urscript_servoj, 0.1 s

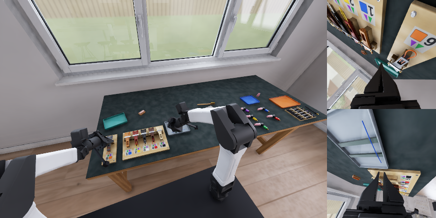R joints 4 15 119 19 65 -59, 450 -235 59, 37 45 -81, -89 41 -19, 12. L joints 6 17 129 -15 69 36, 480 171 73, 67 -43 -60, -8 77 -64, 0. Camera 32 -25 710, 69 -22 -69, -30 -95 0
servoj([0.0709, 0.2586, 2.0813, 0.3397, 1.1377, -1.0251]) # right
rq_move(215) # right
servoj([0.1000, 0.2916, 2.2472, -0.2630, 1.1984, 0.6233]) # left
rq_move(255) # left

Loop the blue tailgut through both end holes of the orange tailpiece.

servoj([-0.0485, 0.2965, 2.0769, 0.3910, 1.0556, -1.3766]) # right
rq_move(216) # right
